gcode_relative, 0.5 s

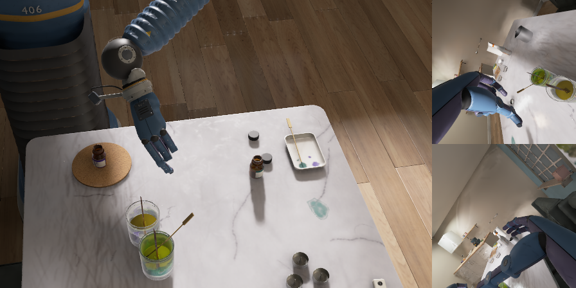R 766 -93 356, 38 92 9, 92 -39 1, 116, tips 15 -27 139, 23 111 142, 6 111 142, -11 111 137. L 817 311 245, 11 37 -92, -99 -5 -13, 35, tips 16 -6 144, 15 -79 142, 6 -34 82, -9 -31 70. Camera 1699 232 1243, -66 14 -73, 19 98 2

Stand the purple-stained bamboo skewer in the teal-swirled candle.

T1 G91 G1 X0.4 Y0.2 Z-0.1
T2 G91 G1 X-15.2 Y-0.8 Z5.2 A0.0 B0.0 C0.0 S37.9
T2 M100 (thumb) -0.5 -0.7 1.1
